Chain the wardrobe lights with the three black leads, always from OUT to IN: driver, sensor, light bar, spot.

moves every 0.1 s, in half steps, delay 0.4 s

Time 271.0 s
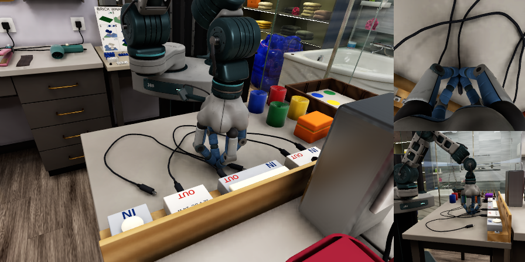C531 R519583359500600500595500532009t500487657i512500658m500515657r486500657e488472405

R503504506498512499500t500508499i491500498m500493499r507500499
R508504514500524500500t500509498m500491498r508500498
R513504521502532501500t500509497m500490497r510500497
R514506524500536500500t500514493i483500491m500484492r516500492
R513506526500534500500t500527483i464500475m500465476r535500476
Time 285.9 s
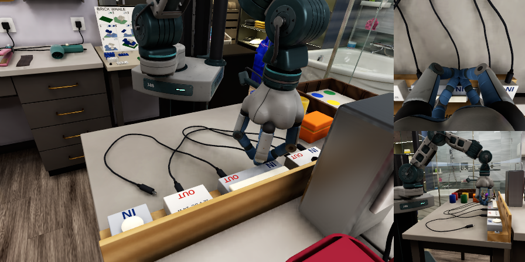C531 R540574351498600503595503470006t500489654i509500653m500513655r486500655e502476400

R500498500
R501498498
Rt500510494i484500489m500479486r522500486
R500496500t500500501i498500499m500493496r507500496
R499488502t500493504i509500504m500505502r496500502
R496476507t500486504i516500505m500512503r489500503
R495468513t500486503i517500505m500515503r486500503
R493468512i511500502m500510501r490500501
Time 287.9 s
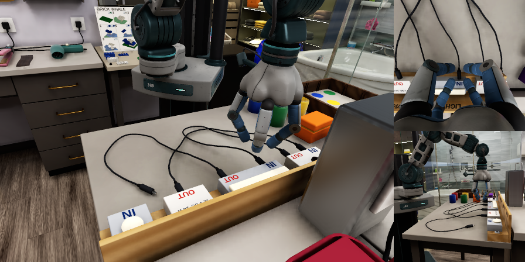C531 R538565353499600502595502470033t500474658i526500657m500526658r473500658e498472405

R406500479498476499500
R401500476498474499500
R401500476500472500500
R401500476500472500500
R401500476500474500500
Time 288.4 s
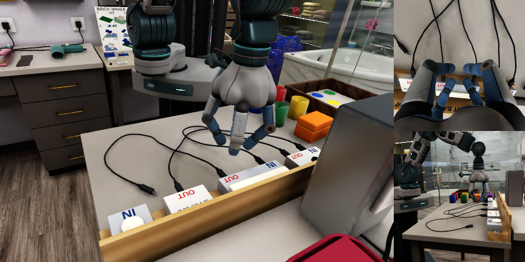C531 R523565350499600501599501485033t500474658i526500657m500526658r473500658e489470405

R404500478498474499500
R412502478498474499500
R425510478500478500500
R443520479500482500500
R470532483499488502500
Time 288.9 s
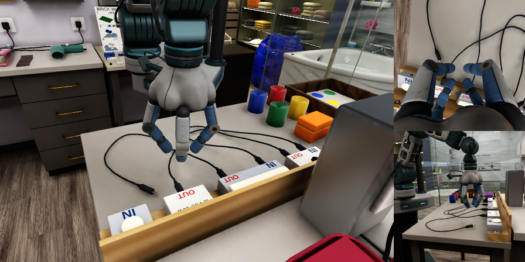C531 R496565344500600501600500510033t500474658i526500657m500526658r473500658e474470405

R493536487499494502500
R505530491
R506520494
R504508497
R503502499
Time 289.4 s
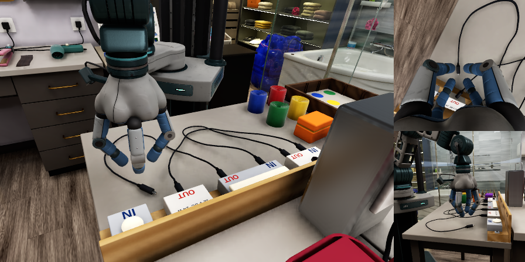C531 R478569338500600500596500528033t500474658i526500657m500526658r473500658e466472402

hold
hold
hold
R500512500
R500524500
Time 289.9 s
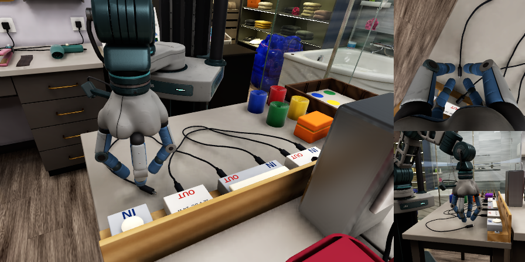C531 R479574337500600500596500529033t500474658i526500657m500526658r473500658e467474399

R499530502
R499530502500498500500
R500524500
R500516500
R500512500
R500510500
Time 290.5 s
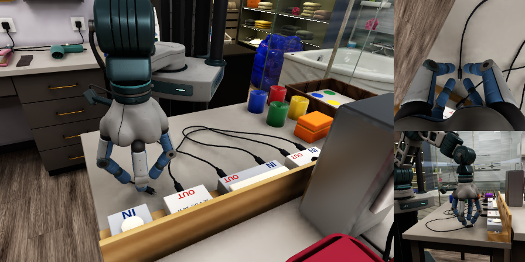C531 R479578337500600500596500529033t500474658i526500657m500526658r473500658e467475397

hold
hold
hold
hold
hold
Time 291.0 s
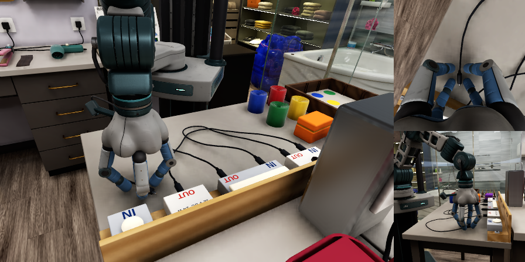C531 R479583337500600500595500530033t500474658i526500657m500526658r473500658e468477395

hold
R499502502
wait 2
Rt500506500i495500500m500494500r506500500
Rt500503499i497500499m500496499r504500499
Rt500510495i485500493m500484493r516500493
Rt500505500i496500500m500495500r505500500
Rt500502501
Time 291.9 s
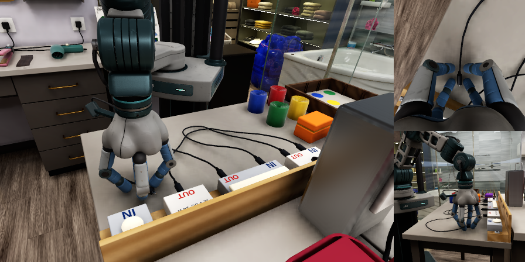C531 R479583337500600500595500530033t500474658i526500657m500526658r473500658e468477395

Rt500499503m500507503r493500503
Rt500502501i499500502
Rt500503498i496500498m500496498r504500498
Rt500505497i493500496m500489496r511500496
Rt500505497i492500496m500487496r513500496
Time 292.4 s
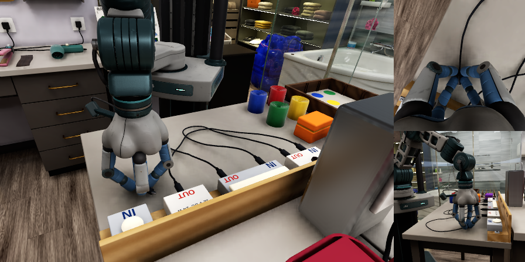C531 R479583337500600500595500530015t500482657i518500656m500516656r483500656e468477395

Rt500501500i497500499m500497498r503500498
Ri498500500m500497498r503500498
hold
R503500499
hold
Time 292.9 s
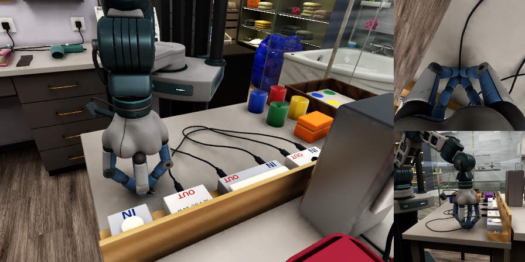C531 R479583337500600500595500530010t500486655i513500654m500516656r483500656e468477395

R503500499t500501499
R503500499
R503500499
hold
hold
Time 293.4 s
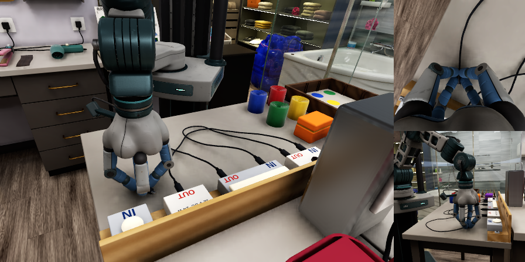C531 R480583337500600500595500530011t500486656i512500654m500516656r483500656e468477395

hold
Rt500497501i503500500m500500499r501500499
Rt500491502i509500502m500505501r495500501
Rt500488503i513500503m500509502r492500502
Ri512500503m500509502r492500502
Rt500495501
Rm500503500
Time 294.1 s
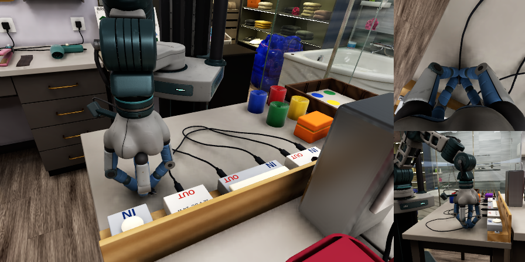C531 R480583337500600500595500530013t500485655i513500654m500517656r482500656e468477395

Ri501500500r499500500
hold
hold
hold
hold
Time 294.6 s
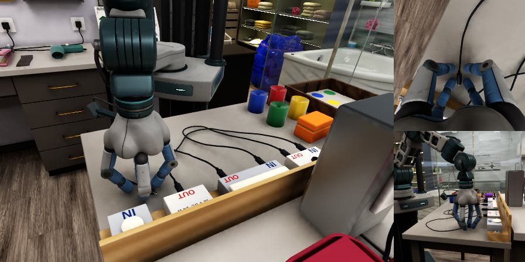C531 R480583337500600500595500530033t500474658i526500658m500526657r474500658e468477395

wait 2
R498500499
R497500501
R497500501
hold
Rt500506500i494500500m500495500r505500500
Ri490500500m500489500
Rt500506500i495500500m500490500r505500500
Rt500506500i495500500m500495500r505500500
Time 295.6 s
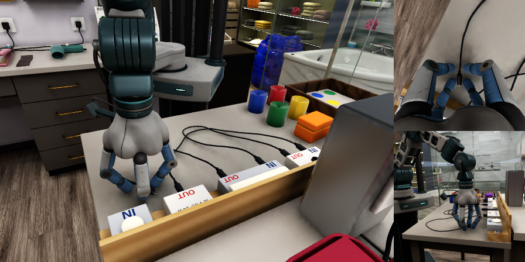C531 R480583337500600500595500530033t500474658i526500657m500526657r474500658e468477395

Ri497500500m500497500r505500500
Rt500503499i495500498m500495498r505500498
Rt500507495i487500493m500486493r514500493
Rt500501500i499500500m500498500r505500499
R503500499i502500501m500498499r503500499
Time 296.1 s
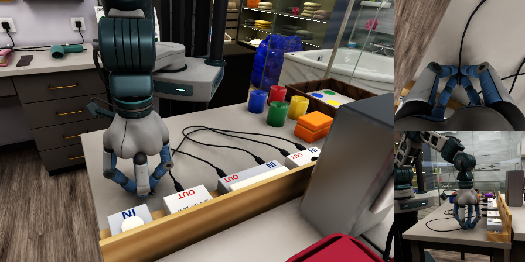C531 R480583337500600500595500530016t500482658i518500658m500518658r480500658e468477395

R504500497t500502499i498500499m500491495r510500495
R504502497t500509495i488500493m500483491r517500491
Rt500508495
Rt500502499i496500498m500490495r511500495
Rt500499501i500500501m500494497r506500497
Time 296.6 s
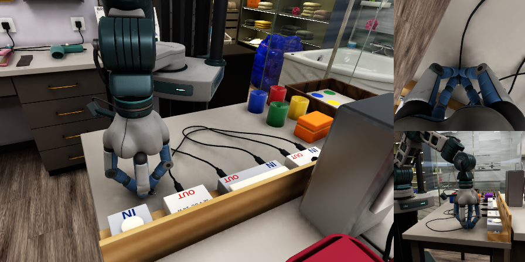C531 R480583337500600500595500530012t500485657i514500656m500517658r481500658e468477395

hold
hold
Rt500499500i501500500m500495497r506500497
Rt500493501i507500501m500501499r500500499
Rt500488502i514500502m500508500r494500500
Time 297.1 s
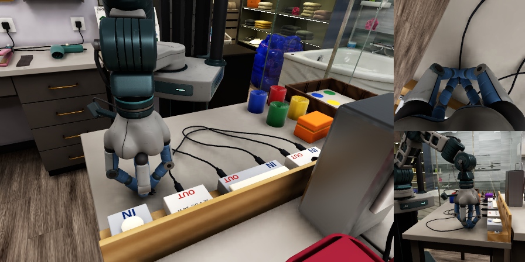C531 R480583336500600500595500530008t500489655i510500654m500515657r483500657e468478395

Rt500487502i515500503m500510501r492500501
Rm500510501r491500501
Rm500506501r495500501
Rm500502500
Rr499500500
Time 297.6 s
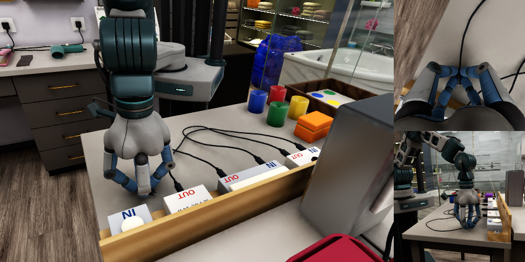C531 R480583336500600500595500530020t500480657i518500656m500519656r480500657e468478395

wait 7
R499498502
hold
hold
Rt500505500i494500500m500495500r506500500
Rt500503499i497500499m500497499r503500499
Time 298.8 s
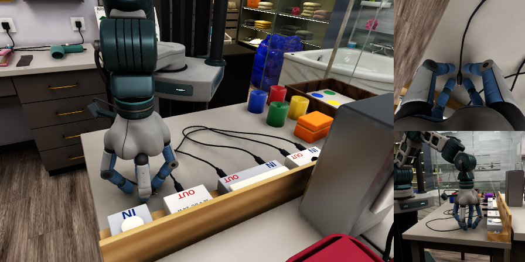C531 R480583336500600500595500530033t500474657i526500658m500526657r474500658e468478395

Rt500509496i485500493m500486494r515500493
Rt500504500i495500500m500496500r505500500
Rt500502501i498500501r502500501
Rt500500502i502500503m500505503r493500503
Rt500503501i499500502m500505502
Rt500504498i494500497m500494497r506500497
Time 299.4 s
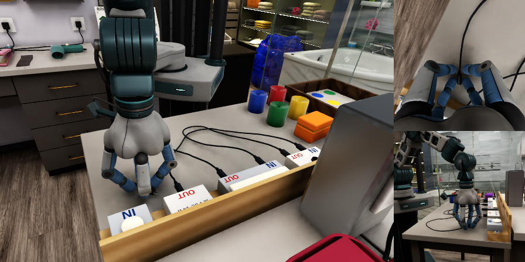C531 R480583337500600500595500530026t500478657i522500657m500523657r477500657e468477395

Rt500504498i492500496m500490496r511500496
Rt500501501i500500501m500496501r503500501
Rt500500501i499500500m500499500r501500500
Rt500501499i497500499m500498499r502500499
Rt500504498i493500497m500495497r505500498
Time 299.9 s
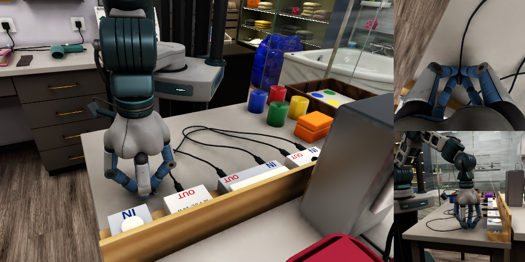C531 R480583337500600500595500530018t500483657i516500657m500521657r479500657e468477395

Rm500495498
R501500498i496500499
R503500499t500499501i500500501m500499500r501500500
R504502497t500501500i497500499m500496498r504500498
hold
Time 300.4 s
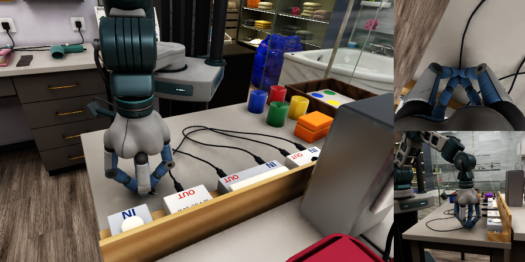C531 R480583337500600500595500530011t500486656i512500655m500516656r484500656e468477395

hold
hold
Ri498500499m500497499r503500499
Ri499500500m500499500r501500500
Rt500499500i501500500m500501500r499500500
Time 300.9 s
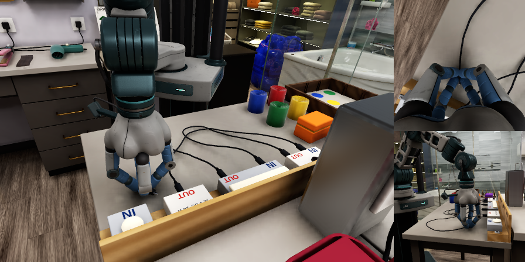C531 R481583336500600500595500530008t500488656i510500655m500515656r485500656e469478395

Rt500497500i503500500m500503500r497500500
Rt500494500i505500500m500505500r495500500
Rt500489501i513500501m500511501r489500501
Ri512500501m500513501r487500501
Rt500493501i510500501m500508501r493500501
Ri505500501m500501501r499500501
Rt500498501
hold
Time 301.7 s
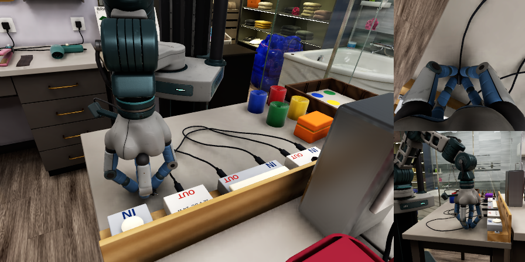C531 R481583336500600500595500530024t500479656i518500656m500523656r477500656e469478395

Ri501500501
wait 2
R499500502
hold
R499500502
Rt500505500i494500500m500494500r506500500
Rm500490500r510500500
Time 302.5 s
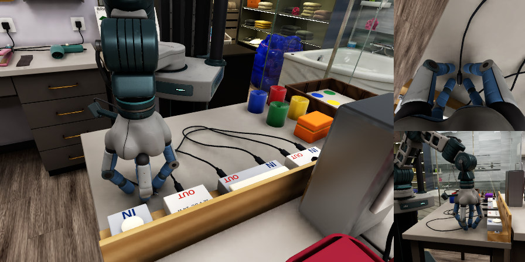C531 R481583336500600500595500530033t500474658i526500658m500526657r474500658e469478395

Rt500506500i494500500m500495500r505500500
Rt500506500i494500500m500495500r506500500
Rt500503500i497500500m500499500r501500500
Rt500504497i493500496m500491496r509500496
Ri494500496
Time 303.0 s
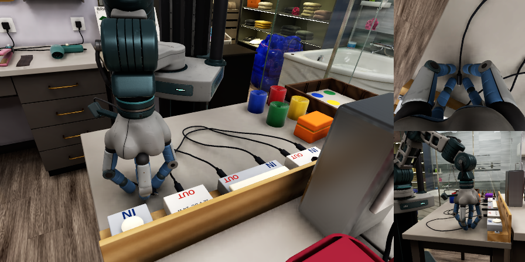C531 R480583337500600500595500530025t500478658i522500658m500522658r478500658e468478395

Rt500504498i493500497m500489496r511500496
R501500498m500491497
R504500497t500502500
Rr509500496
R503500499
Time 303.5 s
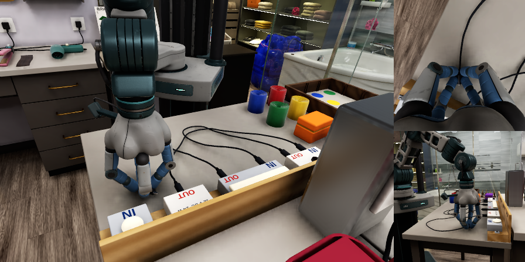C531 R480583337500600500595500530014t500484655i514500655m500517657r482500657e468478395

hold
hold
hold
Rt500499500i499500499m500493496r507500496
Rt500495501i505500501m500499498r501500498
Rt500490502i512500502m500507499r494500499
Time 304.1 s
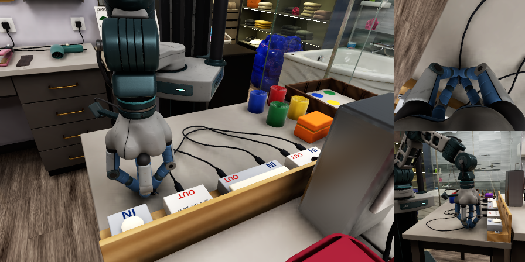C531 R481583336500600500595500530011t500487655i512500655m500517658r483500658e469478395

Rt500489502i514500503m500509500r492500500
Rm500509500r492500500
Rm500505501
Ri502500500m500502500r498500500
hold
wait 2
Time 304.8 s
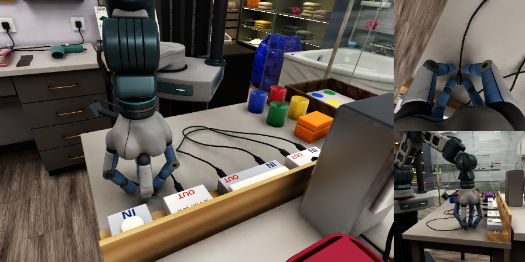C531 R481583336500600500595500530032t500475657i525500658m500526657r475500657e469478395

hold
hold
hold
hold
hold
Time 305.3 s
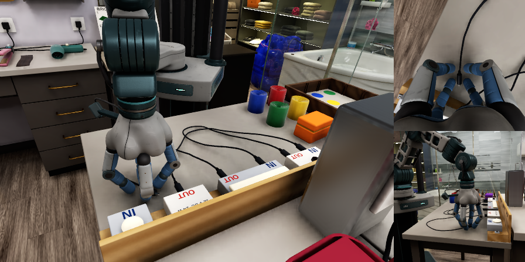C531 R481583336500600500595500530033t500474657i526500657m500526657r474500657e469478395

R498502499
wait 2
Rt500506500i494500500m500495500r505500500
Rt500505499i494500498m500495498r506500498
Rt500513494i480500491m500481491r520500491
Rt500520488i469500481m500469482r531500481
Rt500520488i470500480m500469481r530500480
Rt500511494i482500488m500477486r523500485
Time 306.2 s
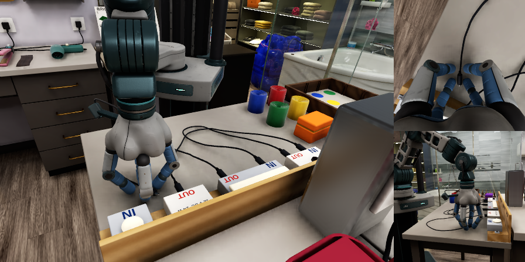C531 R481584336500600500595500530028t500477657i524500657m500524657r476500657e469478394

Rm500476485r524500485
R502500501t500510495i483500489m500475484r525500484
R503500499t500511494i483500488m500475483r525500483
R504502497
R504502497
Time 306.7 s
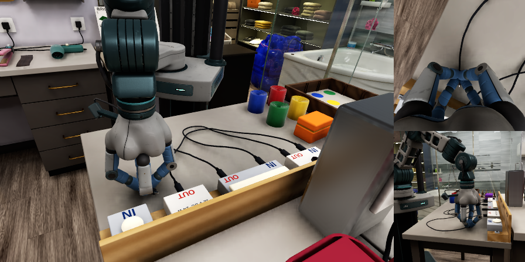C531 R481583336500600500595500530006t500489651i507500649m500514653r486500653e469478394

hold
Rt500509495i486500490m500478485r523500485
Rt500503498i494500496m500485491r515500491
Rt500497502i502500501m500493497r507500497
Rt500491504i511500505m500502501r498500501
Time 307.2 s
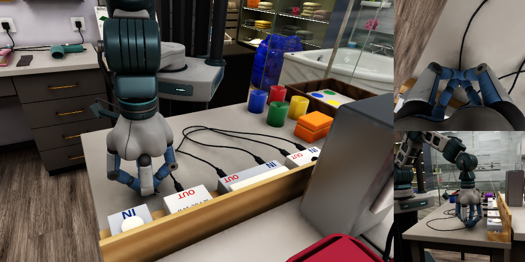C531 R482583336500600500595500530006t500489652i507500650m500514654r486500653e469478394

Rt500490504i512500505m500505502r496500502
Rt500493503r496500502
Rt500499500i501500501m500501500r500500501
R500500500t500502500m500499500r501500500
R500494500t500503499
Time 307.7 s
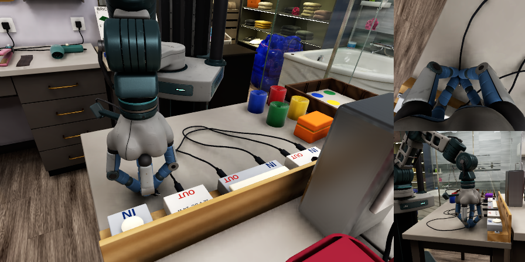C531 R482583336500600500595500530013t500483655i512500653m500515654r485500654e469478394

R498488499500504500500
R494482494498510499500t500502499i499500499m500498499
R490478490498518499500t500503499i497500499m500497499r502500499
R484476484500530500500t500500502i501500503m500501503r499500503
R481478478501538498500r499500503
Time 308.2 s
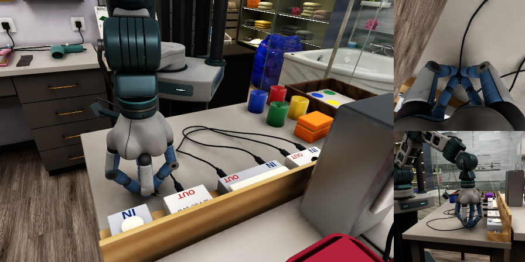C531 R482583336500600500595500530017t500481656i516500655m500517655r484500655e469478394

R480480475499542497500t500500502i501500503m500501503
R479482477498540499500t500504498i494500497m500493497r507500497
R482486479500536500500t500501500i500500501m500499500r501500500
R485488478500534500500t500504498i493500497m500492496r508500496
R488490477498528499500t500510495i484500491m500484491r516500491
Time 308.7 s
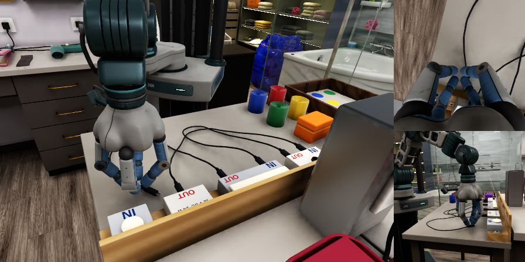C531 R478577332501600499600499505016t500482657i516500657m500517657r484500657e468477395

R493494480498522499500t500499501i502500501m500502501r497500501
R501498482500512500500t500499501i499500500m500499500r501500500
R503502486500506500500t500498502i501500501m500500501r499500501
R502502492t500498502i503500502m500503502r496500502
Rt500499501r496500502
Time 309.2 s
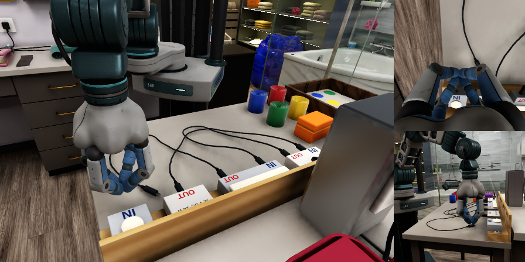C531 R474573326501600498596498474004t500488655i510500654m500511655r490500654e466478392

hold
hold
Ri501500500
hold
hold
R503498511500488500500t500492500i509500500m500508500r491500500
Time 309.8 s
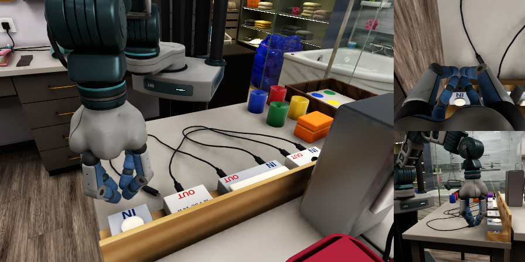C531 R474573323501600498595498469012t500485657i515500658m500515658r485500657e467480390

R508496523500476500500t500490500i511500500m500511500r489500500
R512494532502466501500t500491500i509500500m500509500
R515496538502458501500
R519500536502454501500
R519504531501456503500
R519506524501462503500
R515506518502470501500
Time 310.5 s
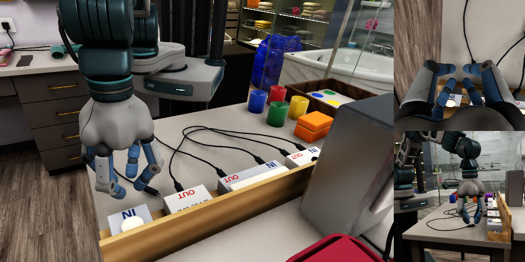C531 R476573328501600499599499489031t500475657i525500657m500525658r475500657e467477393

R511504513500478500500
R508504507500486500500
hold
R502500501500498500500
hold
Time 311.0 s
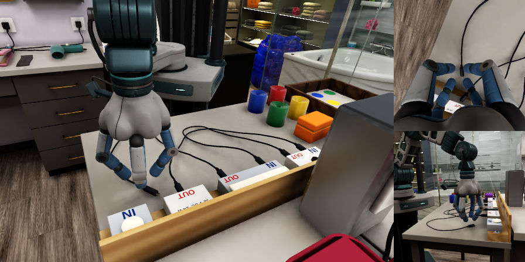C531 R480574335500600500597500524032t500474657i526500657m500526658r474500657e468475398

hold
hold
R497512501
R499526502502498501500
R499532502
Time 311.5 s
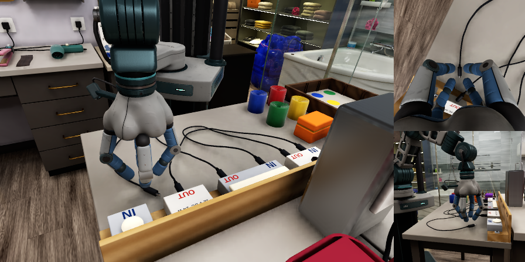C531 R481574336500600499596501529032t500474657i526500657m500526658r474500657e469474398

R500530500500498500500
R500522500
R500516500
R500512500
R500510500
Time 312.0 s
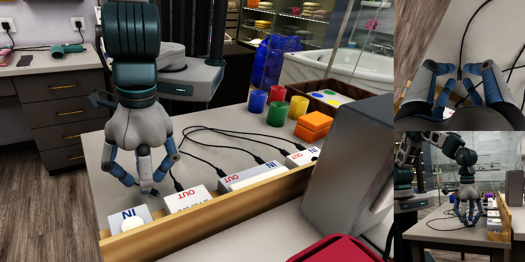C531 R481579336499600500595501530032t500474657i526500657m500526658r474500657e469476396

hold
hold
hold
hold
hold
